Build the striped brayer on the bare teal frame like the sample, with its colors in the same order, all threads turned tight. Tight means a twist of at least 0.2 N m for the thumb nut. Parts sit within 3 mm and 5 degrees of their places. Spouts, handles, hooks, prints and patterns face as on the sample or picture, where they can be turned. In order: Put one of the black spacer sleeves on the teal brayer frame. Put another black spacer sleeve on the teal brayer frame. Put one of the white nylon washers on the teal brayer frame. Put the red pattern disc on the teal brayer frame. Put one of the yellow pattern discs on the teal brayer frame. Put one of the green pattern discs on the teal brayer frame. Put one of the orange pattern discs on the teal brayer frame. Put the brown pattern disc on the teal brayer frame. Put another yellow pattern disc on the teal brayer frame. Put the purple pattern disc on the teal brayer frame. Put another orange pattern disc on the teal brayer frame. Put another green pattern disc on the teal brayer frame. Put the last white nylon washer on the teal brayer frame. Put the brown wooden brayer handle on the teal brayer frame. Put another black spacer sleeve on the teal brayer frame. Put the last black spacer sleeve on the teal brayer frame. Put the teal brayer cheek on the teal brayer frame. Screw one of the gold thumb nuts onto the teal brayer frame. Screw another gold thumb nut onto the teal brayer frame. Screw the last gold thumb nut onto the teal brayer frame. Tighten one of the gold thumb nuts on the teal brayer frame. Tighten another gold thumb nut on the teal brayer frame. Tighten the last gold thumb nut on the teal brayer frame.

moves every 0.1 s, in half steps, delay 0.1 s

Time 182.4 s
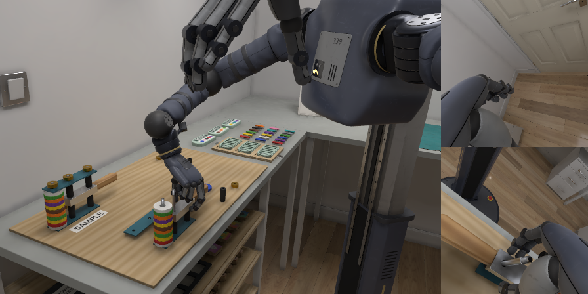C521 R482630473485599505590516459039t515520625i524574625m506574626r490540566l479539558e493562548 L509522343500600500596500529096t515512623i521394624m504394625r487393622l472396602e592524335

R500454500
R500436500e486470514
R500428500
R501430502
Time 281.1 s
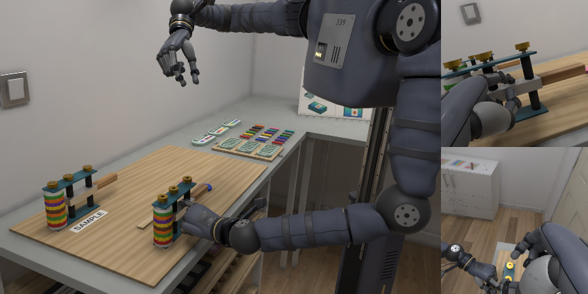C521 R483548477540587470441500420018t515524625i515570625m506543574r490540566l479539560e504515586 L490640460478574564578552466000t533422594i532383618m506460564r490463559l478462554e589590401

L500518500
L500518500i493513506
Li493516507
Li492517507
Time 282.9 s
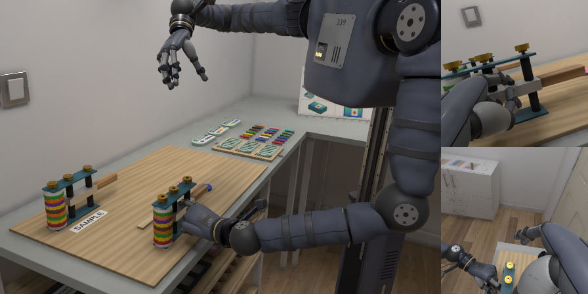C521 R483548477540587470440500420096t515488623i523606624m506606625r490540566l479539560e504515586 L490640460477573565577554467000t533422594i530385619m506460564r490463559l478462554e588591403

R493530498505494507500 Li492528507
R490550495507490513500e492528488
R487566494510486518500e491544486 Li492529507
R490580495512482521500e492550484 L501528497i492529507
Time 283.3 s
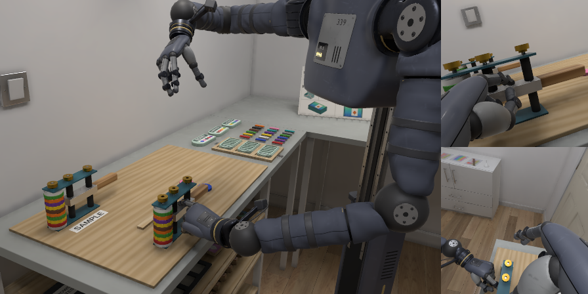C521 R482554477537589474444499417096t515488623i523606624m506606625r490540566l479539560e503517585 L490640460476573565577555467000t533422594i530385619m506460564r490463559l478462554e588591403

R494590494511480526500e493550481 Li492530507
R496598495511478526500e500562481 Li491531507
R499598496511478526500e506568481
R501596497511478526500e511566483 Li491532507
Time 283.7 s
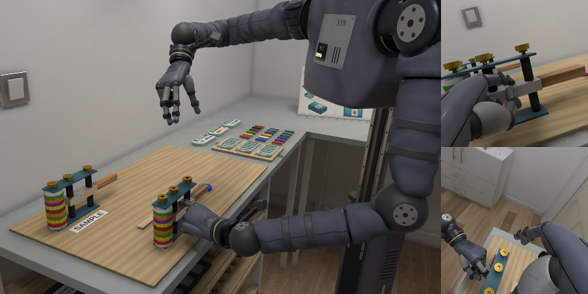C521 R481570476525596485455498411096t515488623i523606624m506606625r490540566l479539560e502529581 L489640460476572565577555467000t533422594i530385619m506460564r490463559l478462554e588591403

R505590496511480524500e514562485
R508580497510482522500e519558487 Li491533507
R508568499507486519500e522550490 Li491534507
R506552500505490515500e519540493
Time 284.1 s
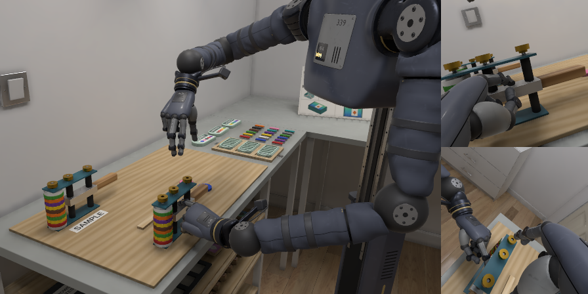C521 R482590476510599496470499405096t515488623i523606624m506606625r490540566l479539560e505542578 L489640460476572565576555467000t533422594i530386619m506460564r490463559l478462554e588591403

R503536501503492509500e513526495
R500518500e508514497 Li491534506
hold
R496502499
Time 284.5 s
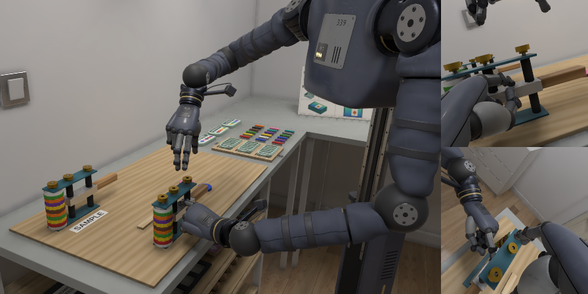C521 R483599477500600500477500403096t515488623i523606624m506606625r490540566l479539560e508548577 L489640460476572565576555467000t533422594i529387620m506460564r490463559l478462554e588591403

L505528496
hold
hold
hold
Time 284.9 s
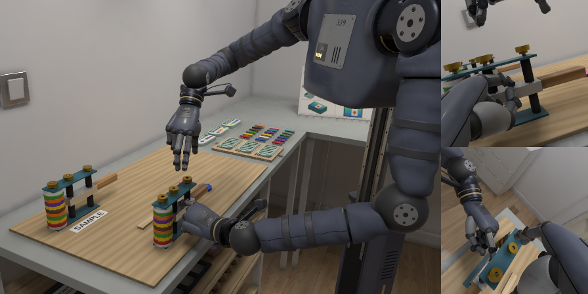C521 R483600477500600500477500403096t515488623i523606624m506606625r490540566l479539560e508549577 L489640461476572565577555467000t533422594i529387620m506460564r490463559l478462554e588591403

R495502498 Li492533506
R493504498 L503528497
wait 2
R496500499i500499500m500499500 L505528496
R496490499t500508501i500491501m500491500
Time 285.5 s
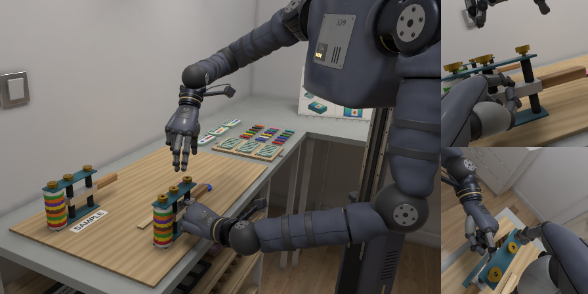C521 R483600477500600500477500403096t515488623i523606624m506606625r490540566l479539560e508549577 L489640461476572565577555467000t533422594i529388620m506460564r490463559l478462554e588591403

R497482499501496502500t500511501i500486501m500488500
R497498499501490502500t500513501i500486501m500488500
R497520499502482499500t500512500i500488500m500488500
R496538499501478497500t500512500i500489500m500488500 L503526497
